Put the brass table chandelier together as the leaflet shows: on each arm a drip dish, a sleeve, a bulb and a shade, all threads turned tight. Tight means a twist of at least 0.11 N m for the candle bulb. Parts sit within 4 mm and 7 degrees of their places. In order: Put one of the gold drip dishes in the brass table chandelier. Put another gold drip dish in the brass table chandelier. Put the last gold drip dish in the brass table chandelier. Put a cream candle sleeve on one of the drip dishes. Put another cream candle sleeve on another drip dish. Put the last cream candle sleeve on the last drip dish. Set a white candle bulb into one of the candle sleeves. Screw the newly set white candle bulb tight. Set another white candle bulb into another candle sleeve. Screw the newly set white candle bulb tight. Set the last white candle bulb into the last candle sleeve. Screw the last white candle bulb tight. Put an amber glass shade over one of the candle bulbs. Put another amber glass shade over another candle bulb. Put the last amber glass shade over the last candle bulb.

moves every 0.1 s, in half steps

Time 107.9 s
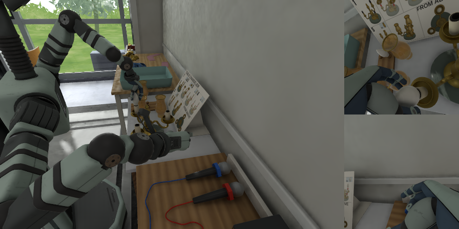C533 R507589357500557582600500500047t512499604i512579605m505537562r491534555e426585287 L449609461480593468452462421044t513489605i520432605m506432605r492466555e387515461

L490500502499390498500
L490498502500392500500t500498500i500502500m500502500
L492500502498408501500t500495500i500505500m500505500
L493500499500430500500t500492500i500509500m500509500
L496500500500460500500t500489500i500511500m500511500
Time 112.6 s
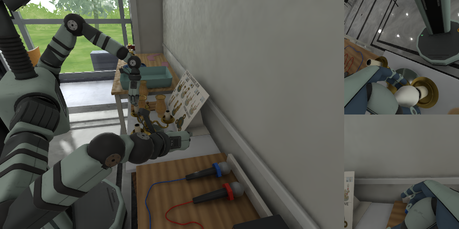C533 R507589358500557582600500500047t512499604i512579605m505537562r491534555e426585287 L449610459500592538499462592045t512490605i520432606m505433606r491465550e391518462

L505498502497386499500r500500505
L503498503497386499500r500500504
L501498506499386498500
L501498506500386500500e486492509
L501498506499386498500
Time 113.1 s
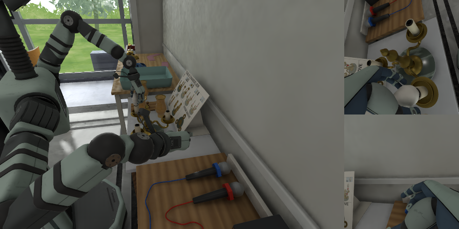C533 R507589358500557582600500500047t512499604i512579605m505537562r491534555e426584287 L449610459468593519420462546045t512489604i520432606m505432606r492466555e386515466

L499500507499388498500
L497500508499386498500
L496498506498386501500
L496498506497386499500
L494498507499388498500
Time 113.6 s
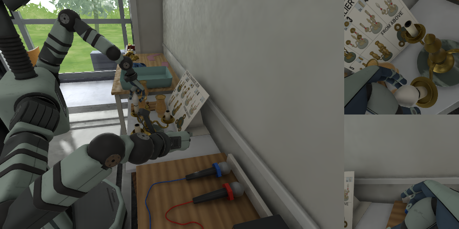C533 R507589358500557582600500500047t512499604i512579605m505537562r491534555e426584287 L449610460465593486414463464045t512489604i520432606m505432606r492466555e385514464

L492500506500386500500
L493500503500386500500
L492500502499386498500
L490500502499386498500
L490500502497386499500
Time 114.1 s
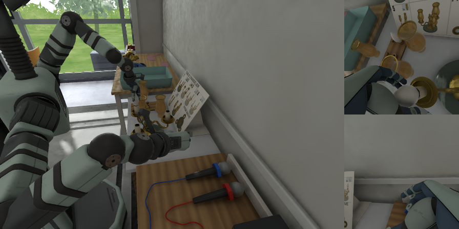C533 R507589357500557582600500500047t512499604i512579605m505537562r491534555e426584287 L449610460499593463496463407045t512489604i520432606m505432606r492466555e390516460

L491498500498386501500
L490500498500386500500
L492500497500386500500
L493500494499390498500t500498500i500502500m500502500
L494498496499406498500t500495500i500505500m500506500
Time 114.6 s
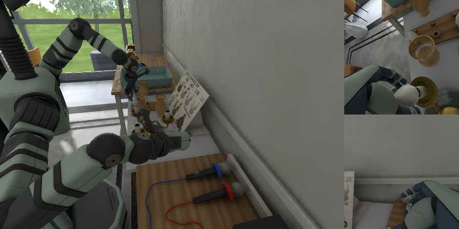C533 R507589358500557582600500500047t512499604i512579605m505536562r491534555e426584287 L448610460531593479576462447044t512489604i520432606m505432606r492466555e396523464

L495500498500428500500t500491500i500508500m500509500
L496500500500460500500t500489500i500511500m500511500
L497500499500484500500t500492500i500511500m500511500
Lt501498499i499501499m500502499
L498500501500506500500t502492498i499502498m500503497r500500499
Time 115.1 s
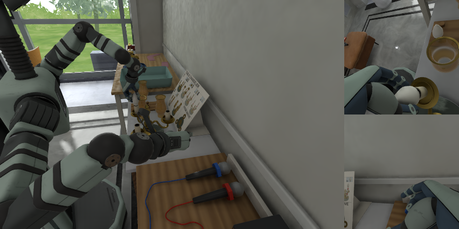C533 R507589358500557582600500500047t512499604i512579605m505537562r491534555e426584287 L448610460536593492590463477032t512485605i521440606m505440607r492466555e397526466

L501500502500528500500t502486497i498504498m500505497r500500498
L499498503500552500500i499505499
L500498504499580498500i499507499m500507498r500500498
L501498506499600498500r500500498
L503498505500610500500t500488498r500500498
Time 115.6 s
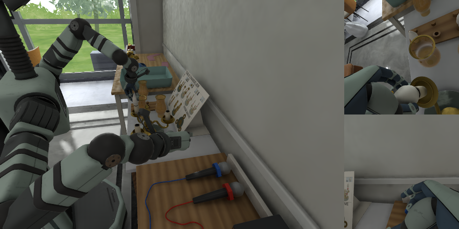C533 R507589358500557582600500500047t512499604i512579605m505537562r491534555e426584287 L448610460527593474566462434031t514483604i520439605m505439605r492466552e395522463

L504498505502612499500r500500498
L503498503502610499500
L504498500500610500500t499488498r500500498
L504498500500612500500
L504500498500610500500
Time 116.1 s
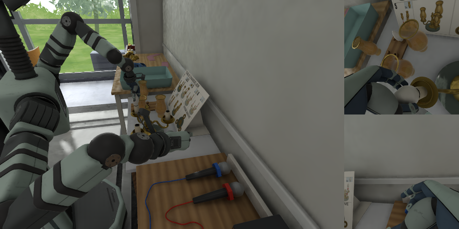C533 R507589358500557582600500500047t512499604i512579605m505537562r491534555e426584287 L449610460492593464480463409031t513483605i520439605m505439605r492466550e389516460

L503498497500610500500r500499498
L502498495500610500500
L502500495500612500500
L499500494500608500500
L497498495500592500500t501488497r500499499
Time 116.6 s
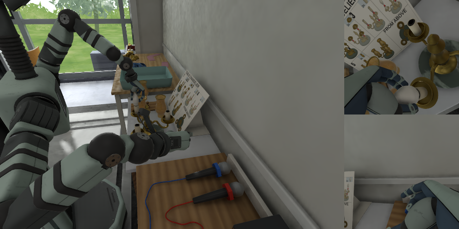C533 R507589358500557582600500500047t512499604i512579605m505537562r491534555e426584287 L449610460465593487413463467031t512483605i520439605m505439605r492465548e385514463

L498498496500570500500
L497498499500538500500
L496498500500514500500
hold
hold
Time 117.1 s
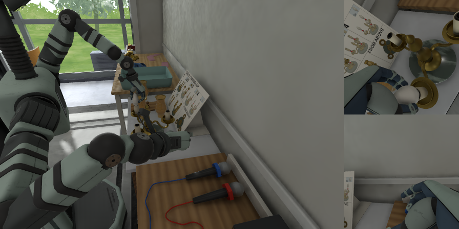C533 R507589358500557582600500500047t512499604i512579605m505537562r491534555e426584287 L449610460463593499407463497031t512483604i520439605m505439605r492464547e385514465

L497498499500514500500t501485497i500508499m500509498
L497498497500530500500t501479494i499511497m499511496
L497498497500538500500t501478494m499512496
L497498497500538500500t502477494i498512497m500513496
L497498497500538500500
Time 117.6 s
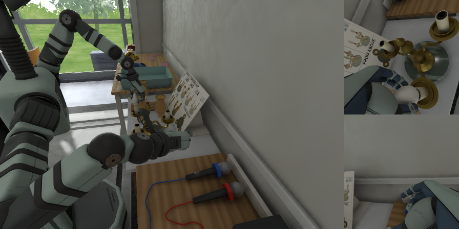C533 R507589358500557582600500500047t512499604i512579605m505537562r491534555e426585287 L449610460464593508409463519030t512483604i520440605m504440605r492464547e385515465

L495498498501538502500
L495498498501540502500
L495498498500540500500
L494498496498540501500t499477493
L494498496499536503500
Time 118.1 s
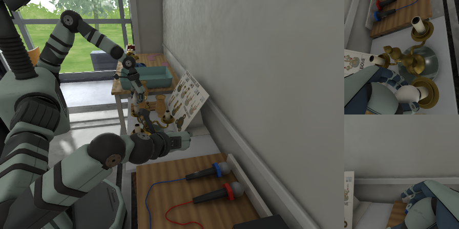C533 R507589358500557582600500500047t512499604i512579605m505537562r491534555e426585287 L450610460470593520421464550030t515482604i519439605m505440606r492464547e386515466

L494498496501528502500t497477493
L495498498501520502500
L496498500500494500500
hold
hold
